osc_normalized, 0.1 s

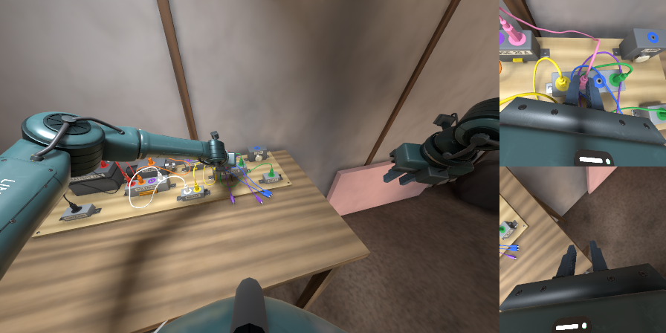R 434 -382 216, 42 -10 -90, -26 -97 -1, 26. L 677 105 79, 67 0 -74, 0 -100 -1, 13. Base. Head 0 38. Camera 112 0 507, 79 0 -61, 0 -100 0

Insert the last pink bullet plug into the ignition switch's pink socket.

[0.000, 0.000, 0.000, 0.000, 0.000, 0.000, 0.52, -0.003, 0.000, -0.013, 0.000, 0.000, 0.000, 1.00, 0.000, 0.000, 0.000, 0.000, 0.000]
